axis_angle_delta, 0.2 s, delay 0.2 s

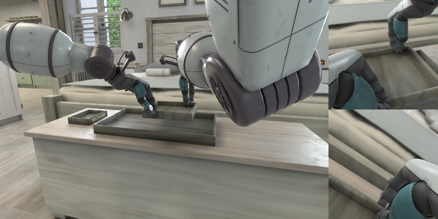R 970 -107 92, 1 0 -100, 100 0 1, 3, tips 21 50 152, 29 73 153, 6 74 154. L 793 -7 92, 1 -49 -87, -100 -1 0, 0, tips 21 -46 152, 25 -68 154, 9 -55 80. Camera 136 -235 280, 93 26 -25, 27 -96 -1

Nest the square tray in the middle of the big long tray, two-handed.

right position: -0.2 5.0 -1.2; rotation: 0.99 -0.01 0.13 0.2; gripper: 0.0; thumb: 0.3 2.8 -1.2; index: 0.0 -1.6 -0.7; middle: 0.0 -0.9 -0.5
left position: -0.2 4.9 -1.2; rotation: -0.19 0.47 -0.86 0.3; thumb: 0.4 -2.8 -1.2; index: 0.6 2.9 -1.4; middle: 0.0 0.0 0.0
